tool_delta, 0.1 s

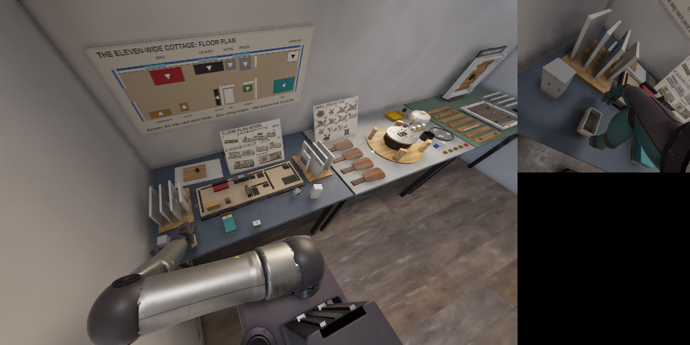R -350 878 287, 1 100 0, -36 0 93, 73, tips 15 2 124, 24 91 125, 6 91 125, -10 40 66, -21 39 60. Base. Camera 942, 0 78 62, 100 0 0

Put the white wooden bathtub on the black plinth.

R502500504500500500499t500500500i500500500m500500500l500500500 B500500500
